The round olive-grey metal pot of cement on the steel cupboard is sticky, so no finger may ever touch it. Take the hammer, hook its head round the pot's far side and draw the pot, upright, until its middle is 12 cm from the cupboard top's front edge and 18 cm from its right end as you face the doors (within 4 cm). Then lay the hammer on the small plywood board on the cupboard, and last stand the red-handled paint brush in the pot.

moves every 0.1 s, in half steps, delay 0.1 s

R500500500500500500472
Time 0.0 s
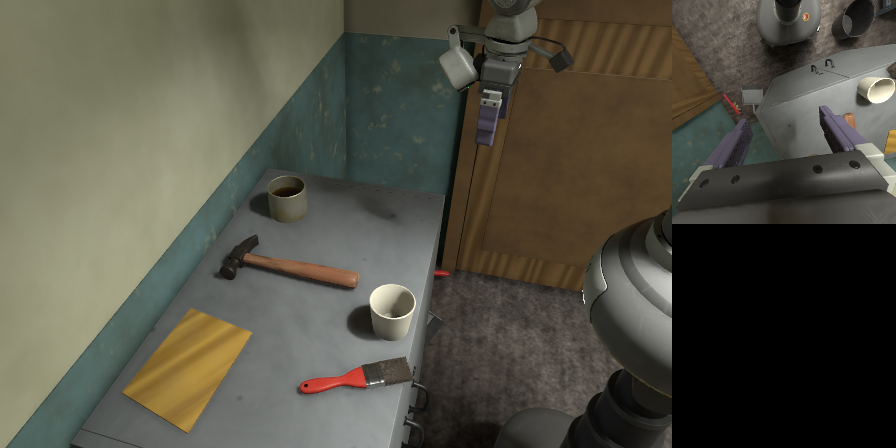C540 R562611450500600500456500410094e609495408

R487506495501500503500
R464518487502498505500
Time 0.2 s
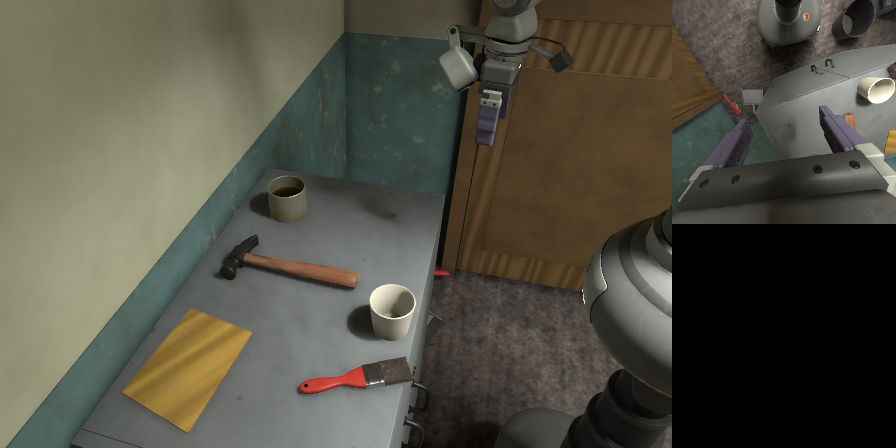C540 R562611450500600500456500410094e609495408

R435534474503496510500
R410548465504494512500
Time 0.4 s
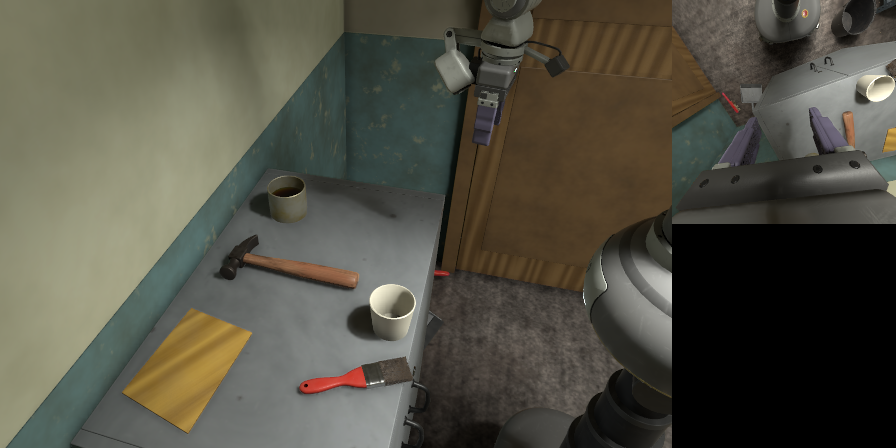C540 R559613449498600501456500410066e608496409

R397554460505494515500
R392558458506494517500
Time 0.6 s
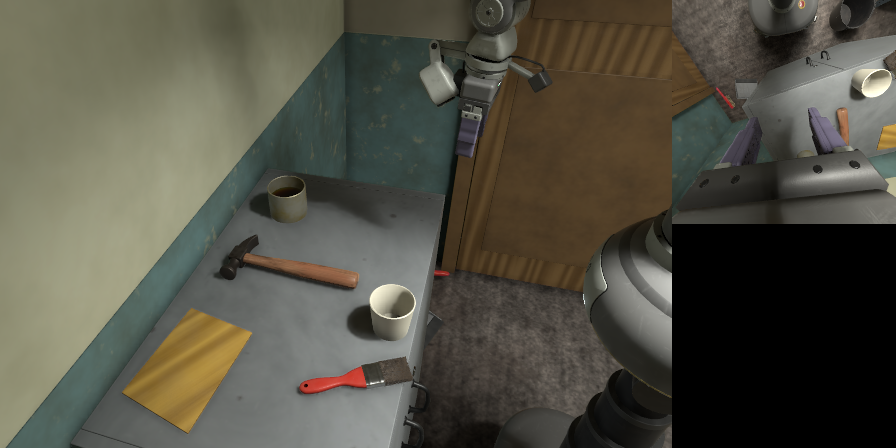C540 R548619445494600502458500409066e601499411

R391558456506494517500
R390558458508494518500
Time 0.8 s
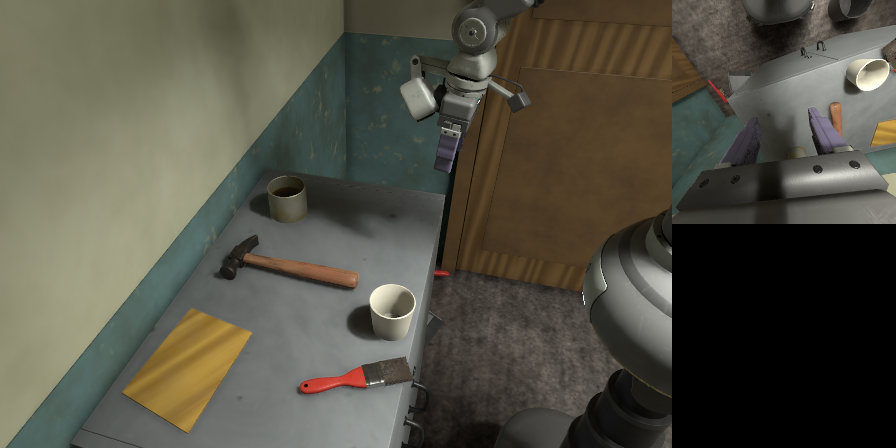C540 R539624441489599504460499408066e594502412

R392558458506492517500
R390556458506492517500
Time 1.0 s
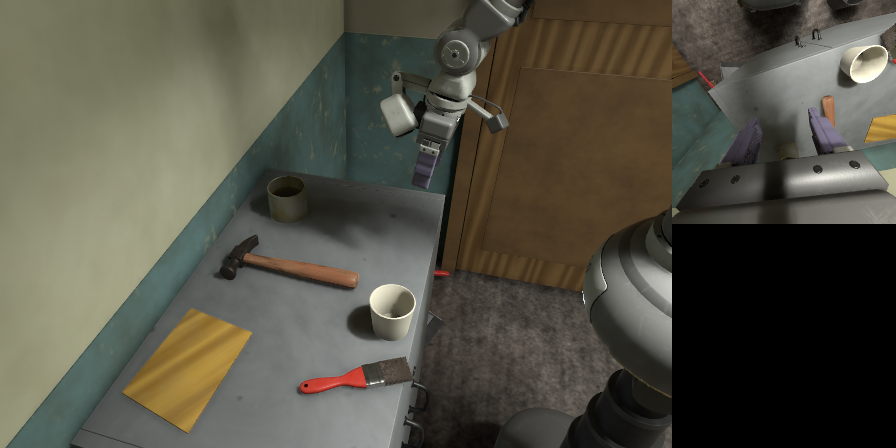C540 R529629437484598506462500408066e587506412

R390556458506492517500
R390556458508494518500
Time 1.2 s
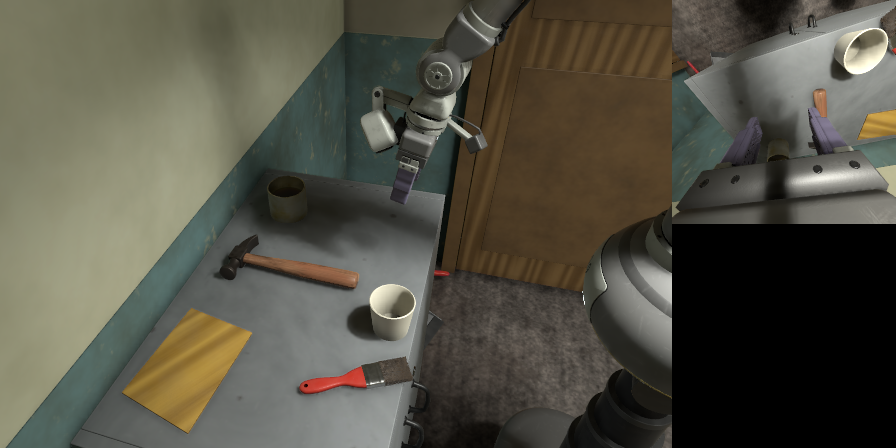C540 R522633435480598507463499407066e583508412

R391558456508494520500
R392556458506494519500
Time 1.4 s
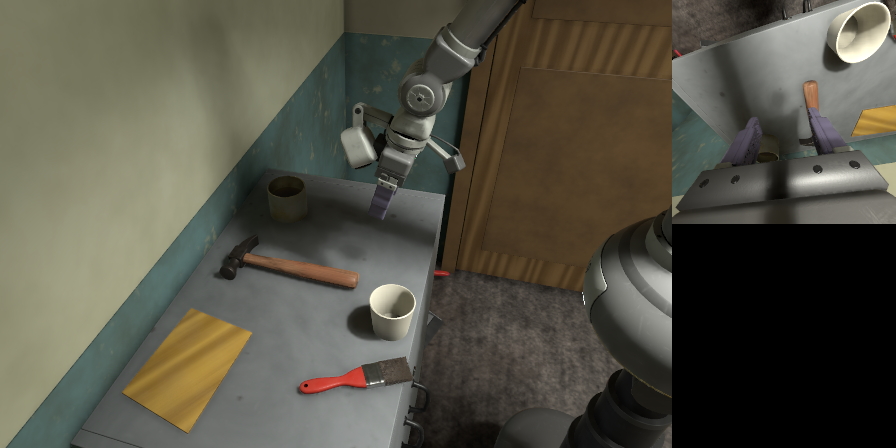C540 R509640430474596509465500406066e573515409

R395562462506494519500
R398568469506492517500
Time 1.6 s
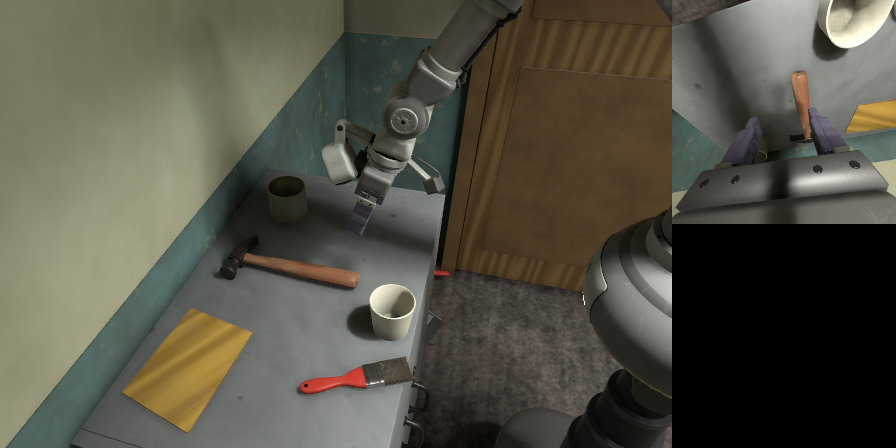C540 R500645426469594510467499405066e566521407

R412572479506494517500
R433570491505494515500
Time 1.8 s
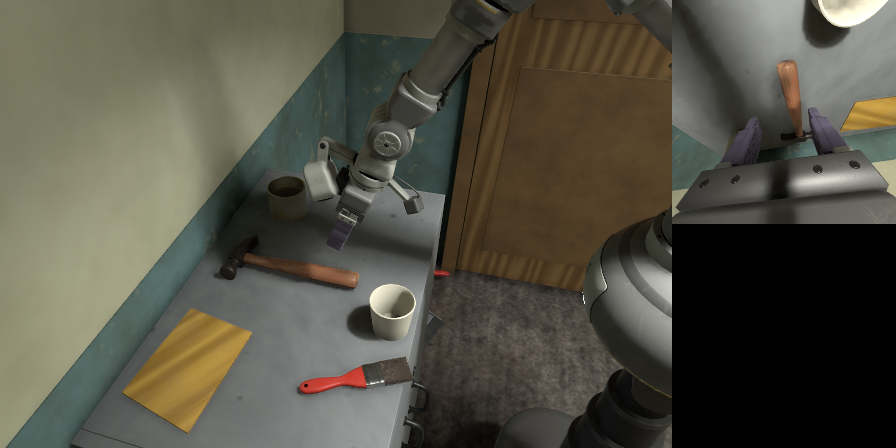C540 R493650424465593511469499405066e563524405

R460552500505496510500
R483530505
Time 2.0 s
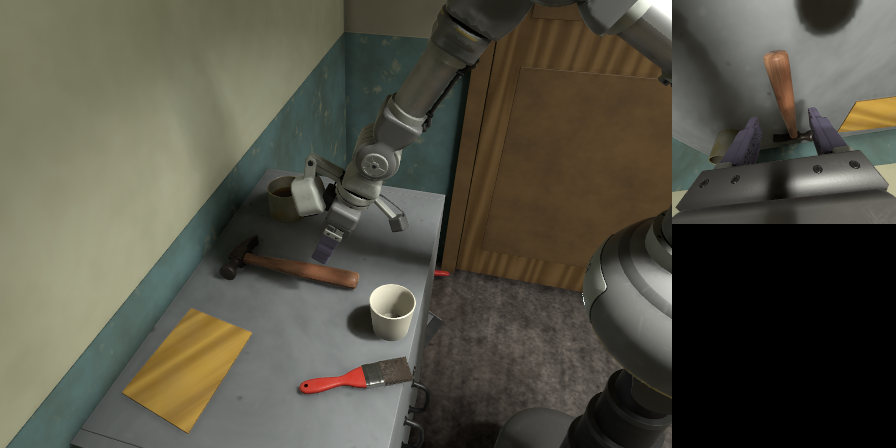C540 R487657424461591512471500404066e556533404

R495508502
hold
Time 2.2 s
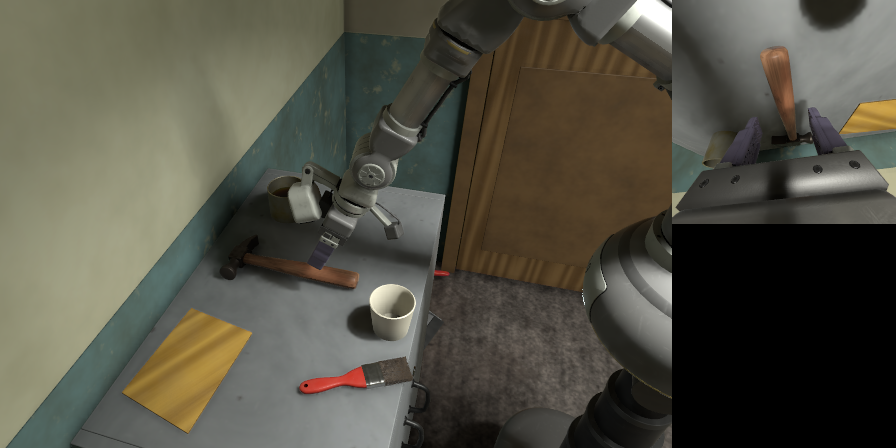C540 R486658424460591512471500404066e555534404

R500498500499500502500
hold
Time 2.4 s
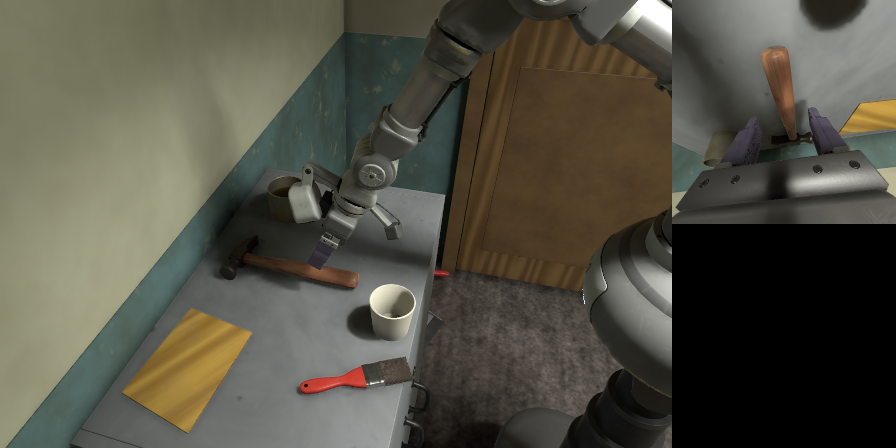C540 R486658424460591512471500404066e555534404

hold
R499502502
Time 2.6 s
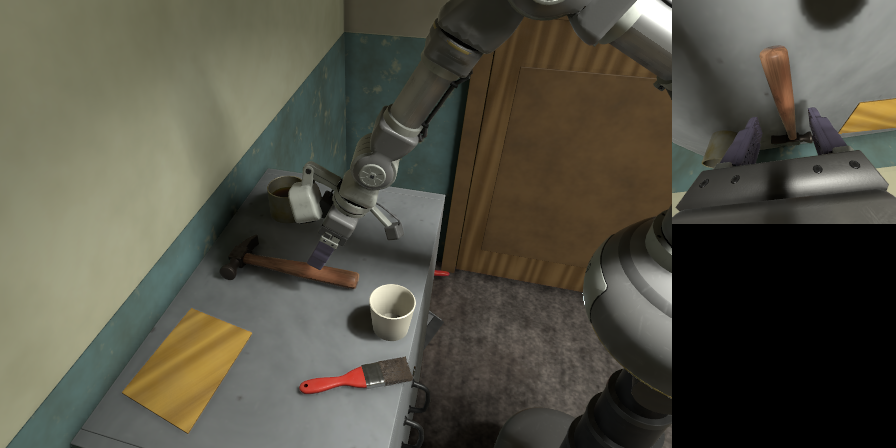C540 R486658424460591512471500404066e555534404

R495514502
R488528504
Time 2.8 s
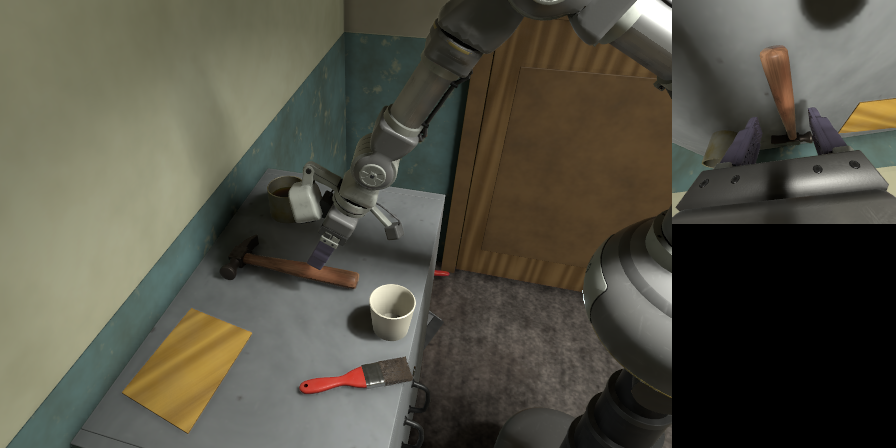C540 R486659424459591512471500404066e555535405

R479544505500502500500
R473554505
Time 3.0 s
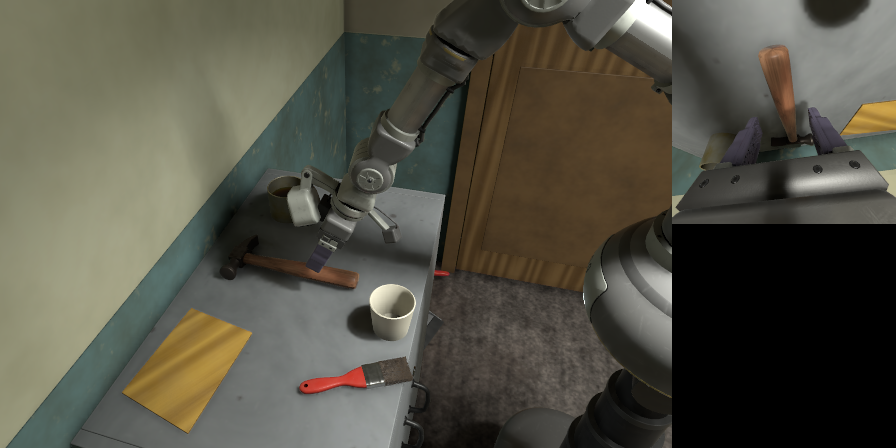C540 R485661424460591512471500404066e554536405

R471558504502502501500
R473554505
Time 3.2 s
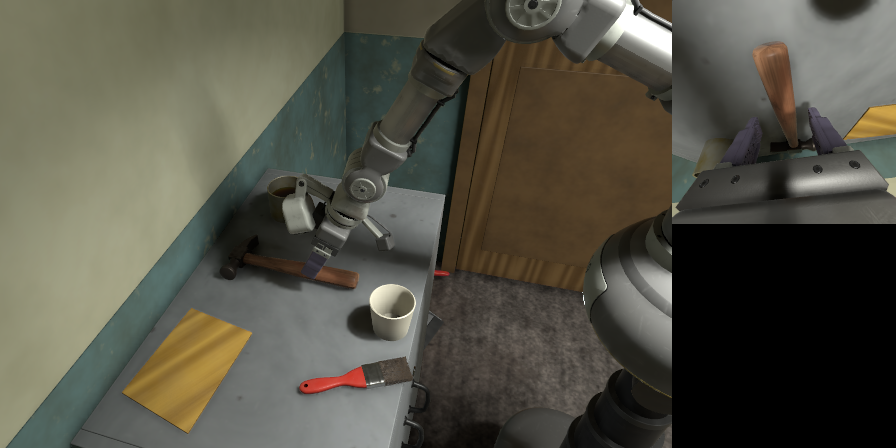C540 R482666425460591512470500404066e551541405

R479542505
R488528504
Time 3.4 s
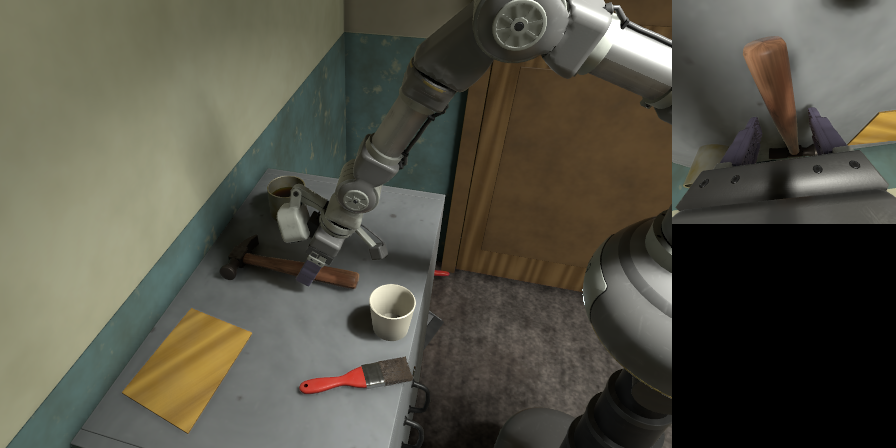C540 R480671425460591513470500405066e549546405

R495514502
hold
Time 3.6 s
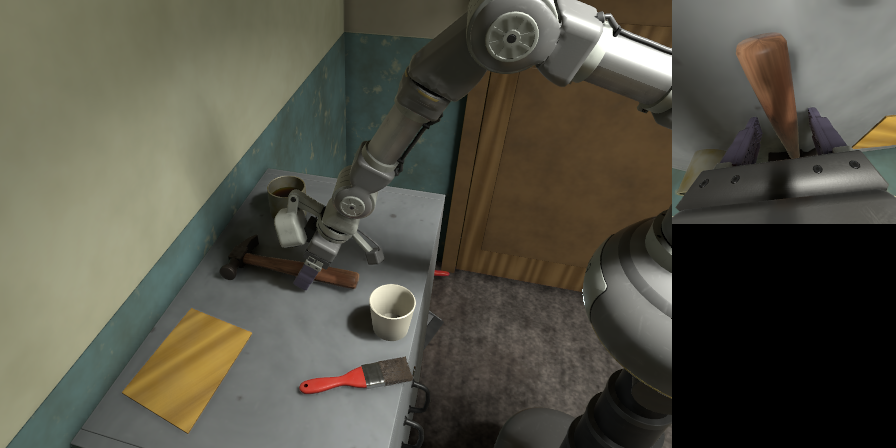C540 R479674426460591513470500405066e547550405

hold
hold
R500500500500500500460
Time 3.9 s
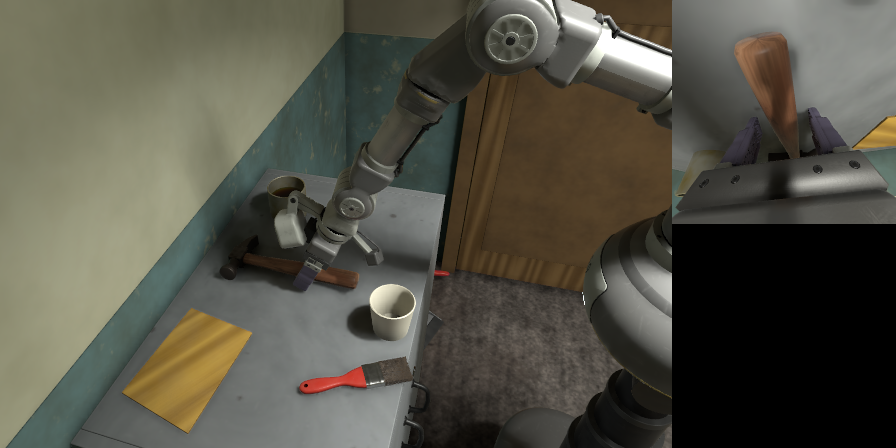C540 R479674426460590513470500405066e547550405

R500500500500500500460
R500500500500500500460
hold
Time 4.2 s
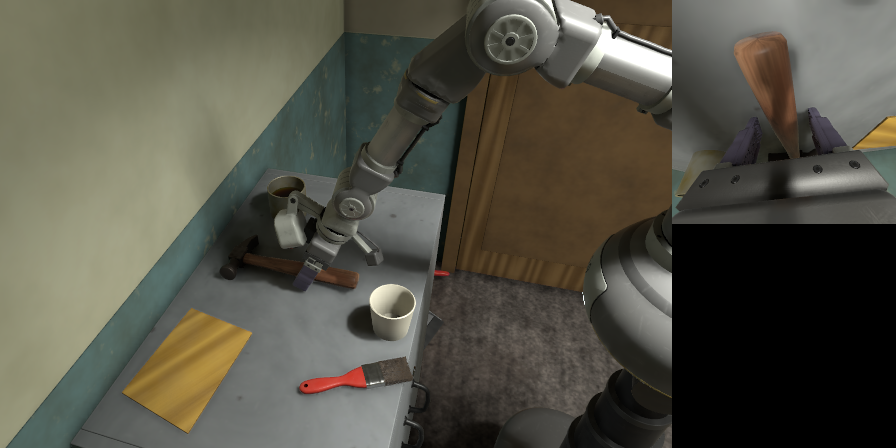C540 R478674426460591513470500405047e547550405

R501498498500500500460
R500498500500500500490
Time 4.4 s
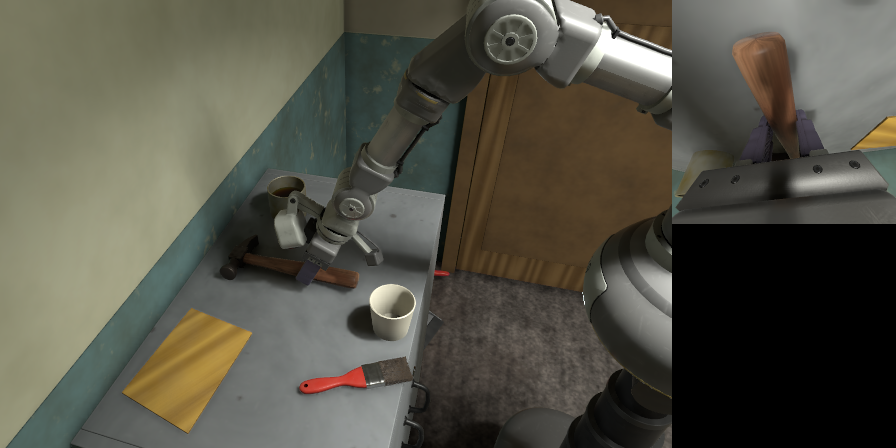C540 R478674426460591513470500405034e547550405

R500498500500500500490
R500498500500500500490
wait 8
R501490504500502500500
R500480513500504500500
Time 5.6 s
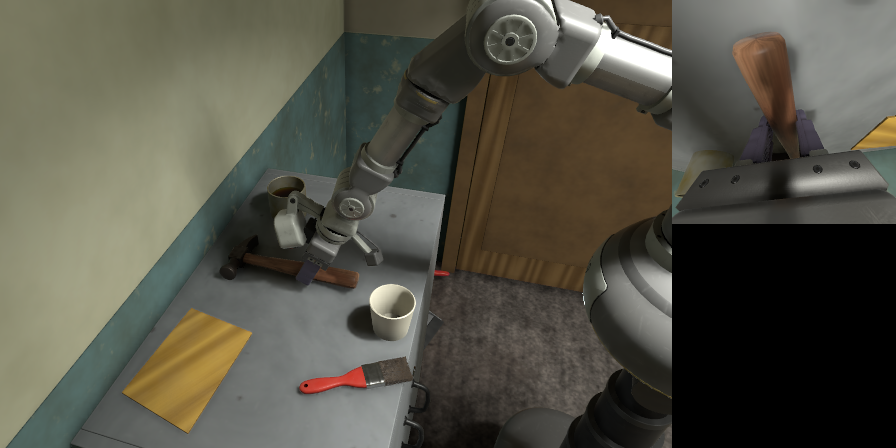C540 R478674426460591513470500405034e547551405

R495472530500508500500
R491470543499510502500
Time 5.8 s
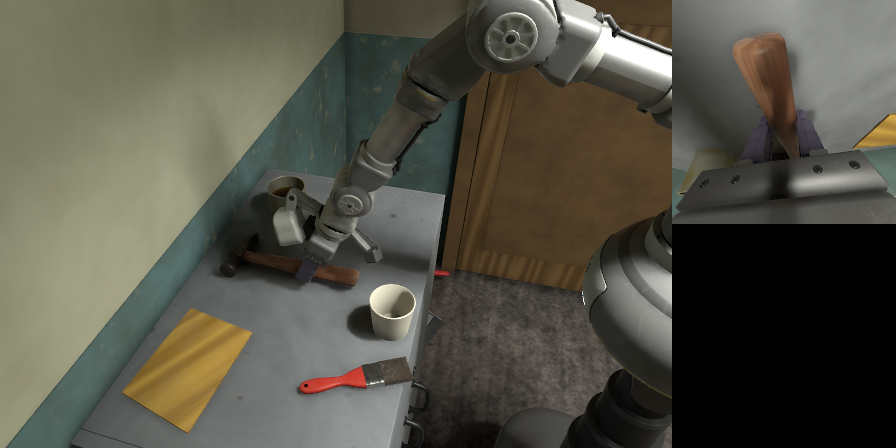C540 R478673427461591513469500405034e547550405

R486476561501512503500
R485486571501512504500
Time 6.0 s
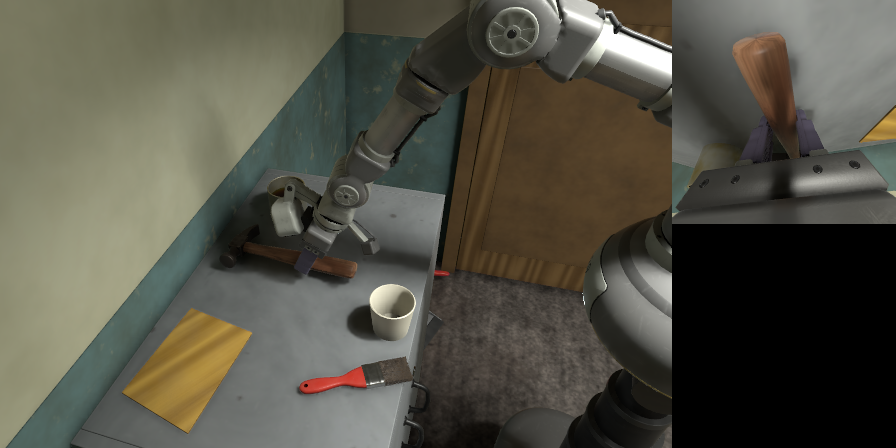C540 R477671431461591514465500406034e548549407

R483494575502512505500
R485498577501512504500
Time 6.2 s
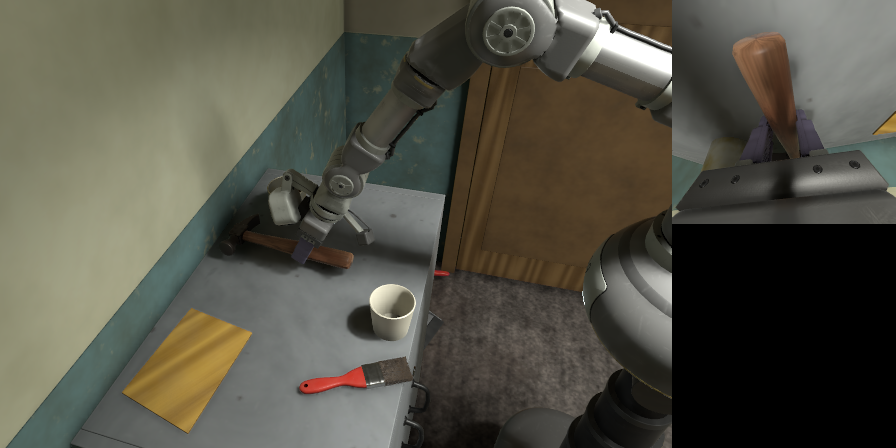C540 R476670438462591516462500408034e548550409

R486500567501510503500
R488498555501508503500
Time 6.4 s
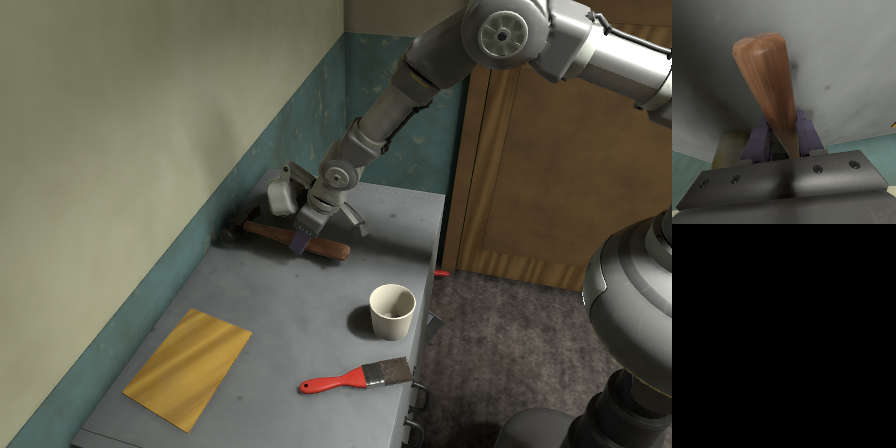C540 R474670446462591517458500409034e549553415

R493498531
R497496514
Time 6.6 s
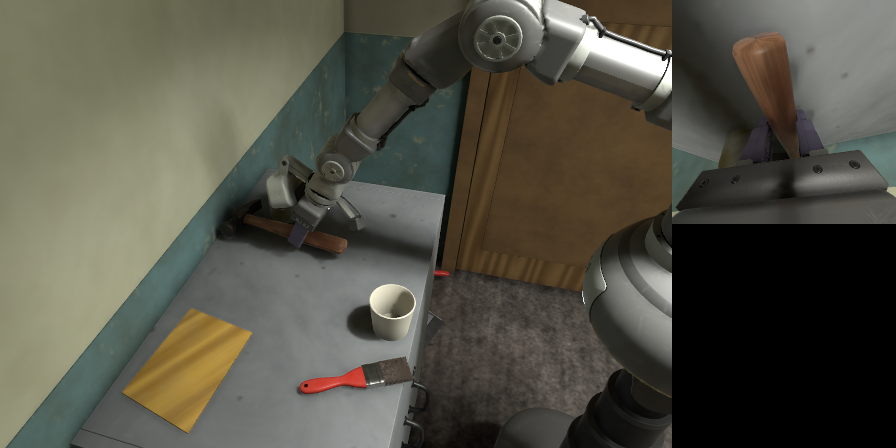C540 R474670449462591518456500410034e549554416

hold
hold
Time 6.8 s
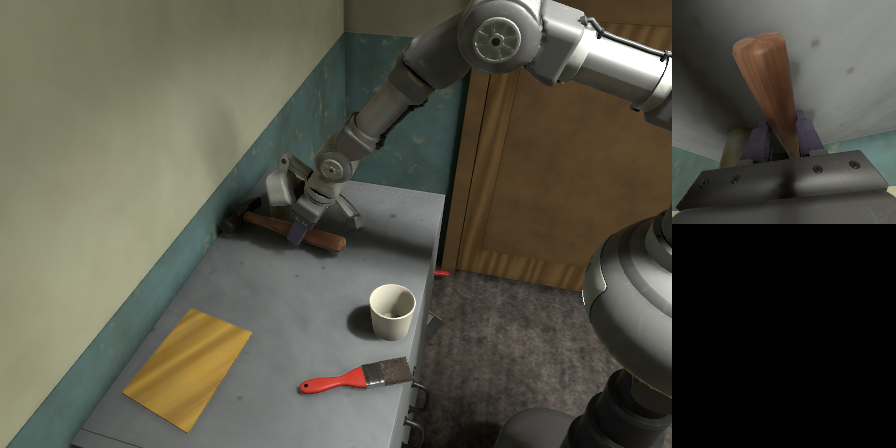C540 R473670450462591519456500410034e549555417

R505498510
R510502521502502501500
R515504529
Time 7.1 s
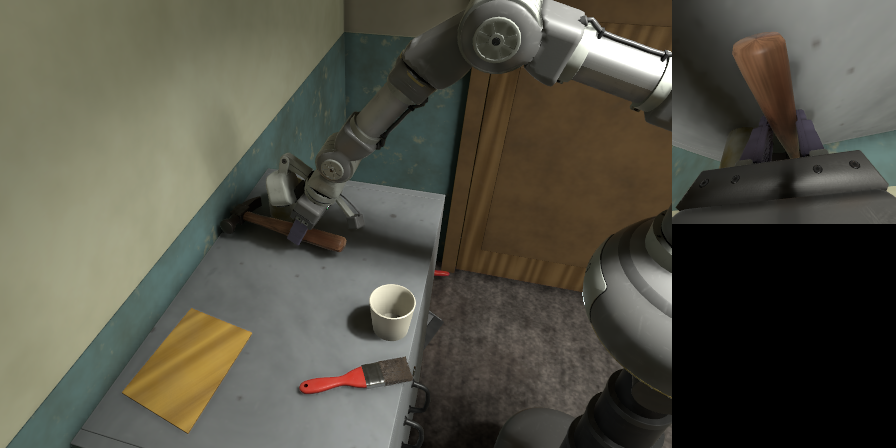C540 R473670450462591519456500410034e549555417

R516504531
R516502525
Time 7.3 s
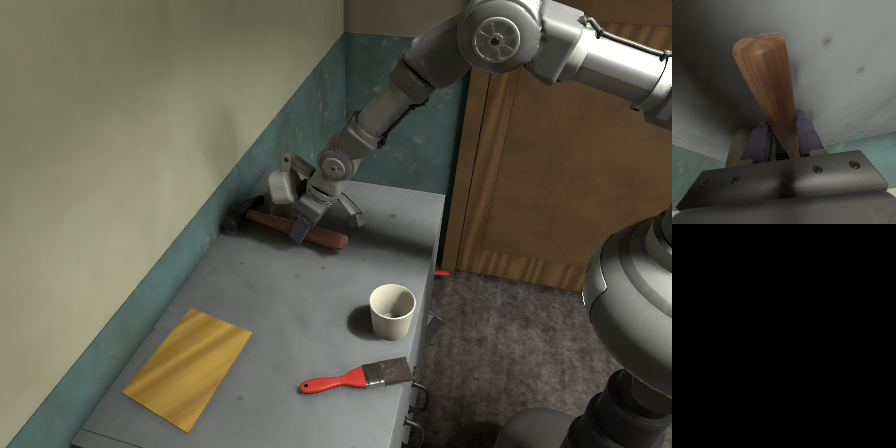C540 R475671453462591519455501410034e549555418

R519500518
R523498508
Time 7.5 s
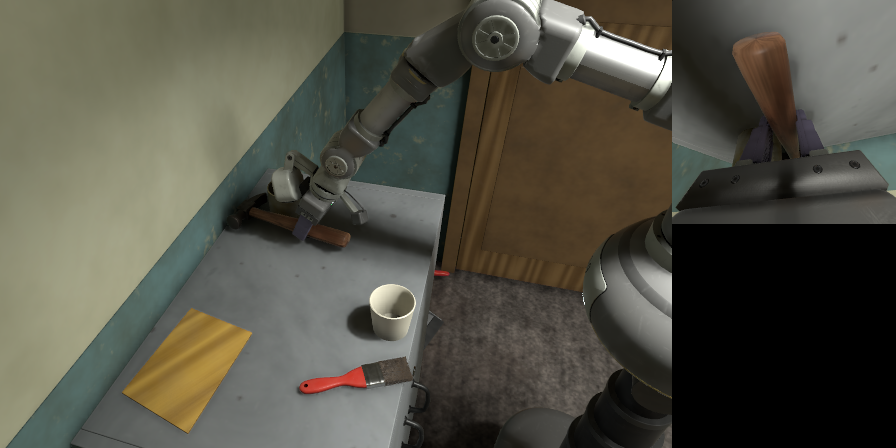C540 R476672456462591519455501411034e550556421

R525496501501504503500
R520496492499516502500
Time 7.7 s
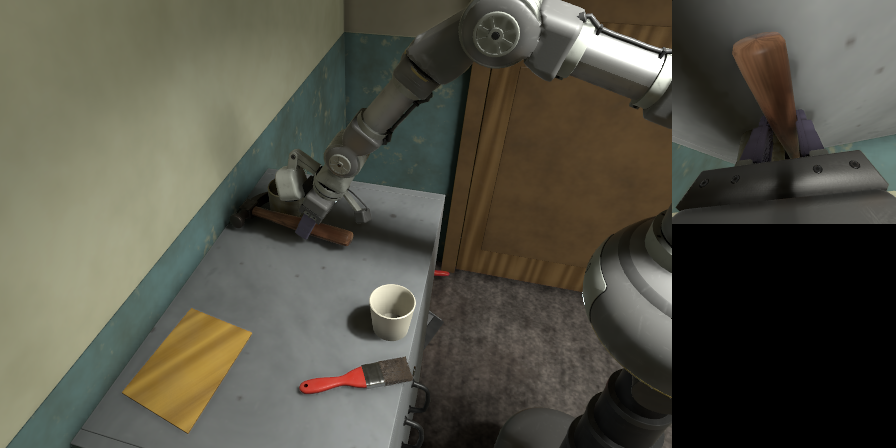C540 R478672456462591519456500410034e551555422

R512496485500530500500
R508496477500540500500
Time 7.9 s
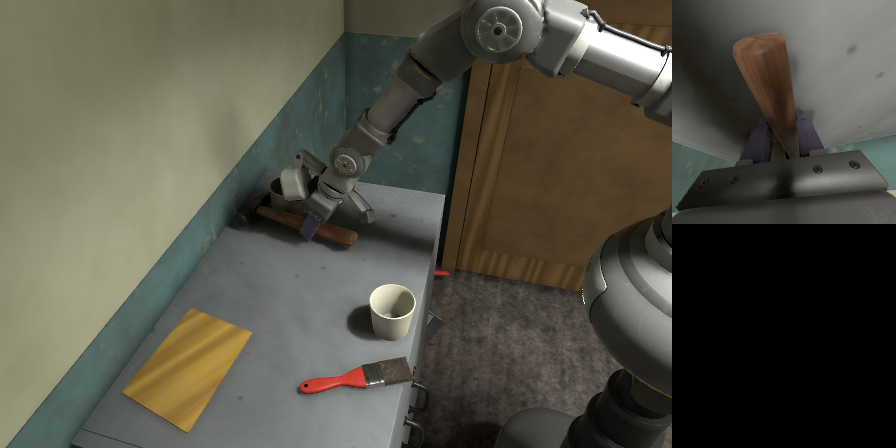C540 R480672456462590520453500411034e551554421

R512498472502544501500
R520496469501544503500
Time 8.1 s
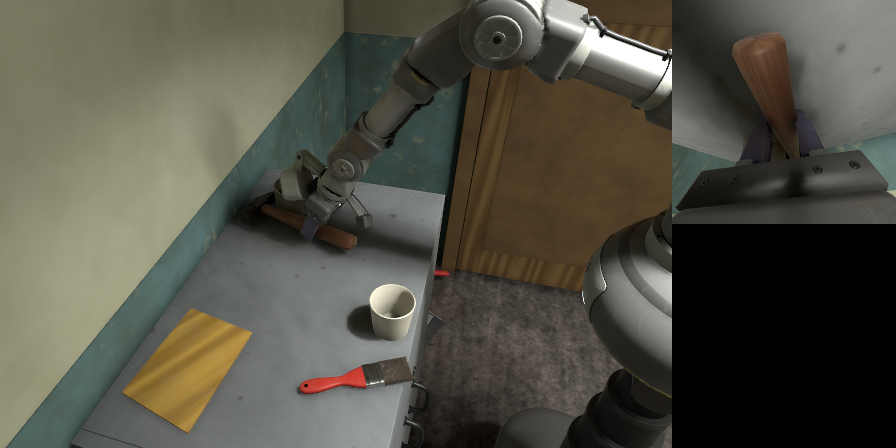C540 R480672454466591525440500420034e547554410

R527496467501542503500
R539494463502532501500
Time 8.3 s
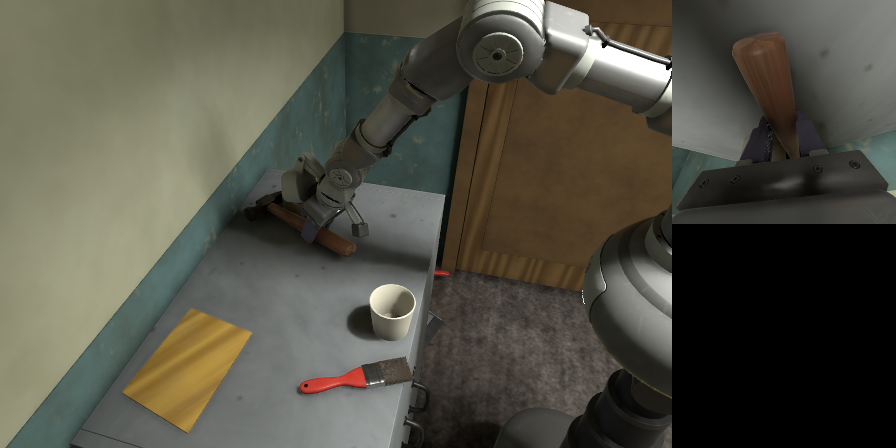C540 R482672452469590529432500426034e546554406

R554496462502522501500
R568496461
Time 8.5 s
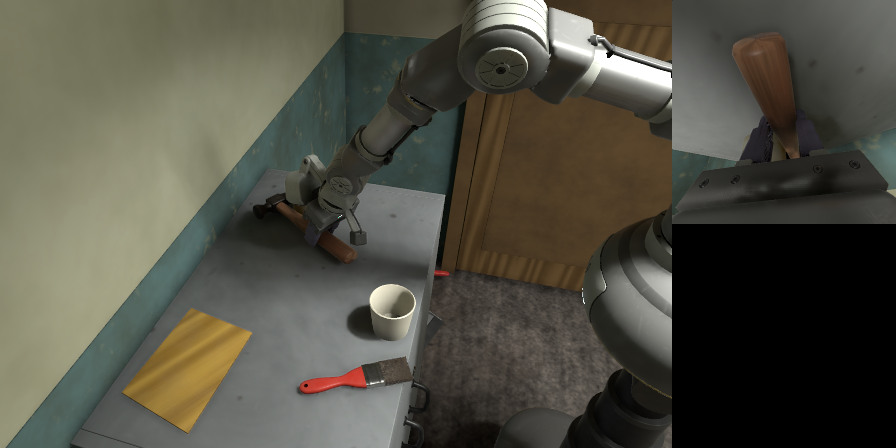C540 R485672448473590533423500436034e545553396

R575498459
R579498459500502500500
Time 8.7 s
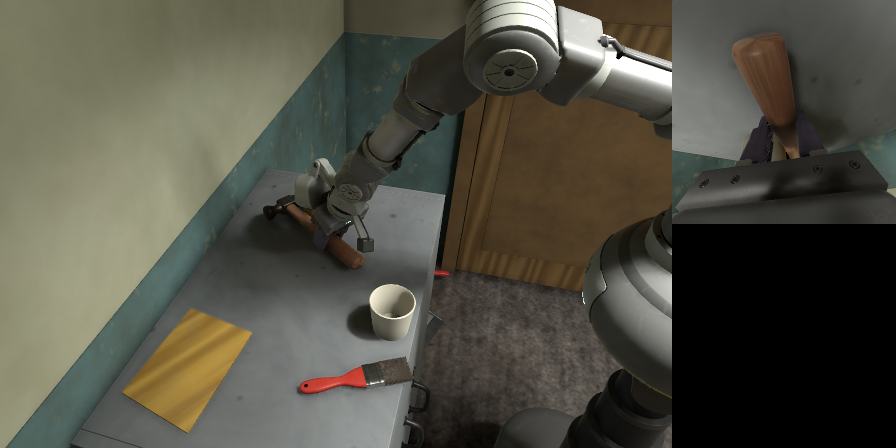C540 R491672445473590534421500438034e546549393

R579498459
R580496461
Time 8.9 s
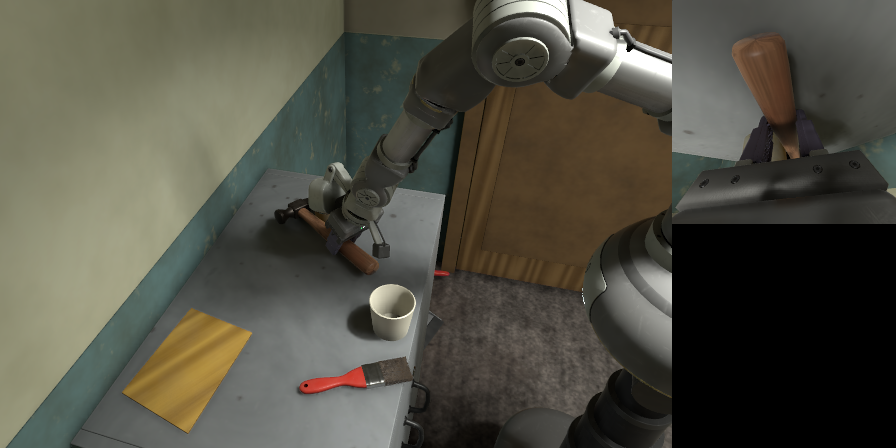C540 R498672441473590534422499438034e548546391

R578498462501502498500
R570498466
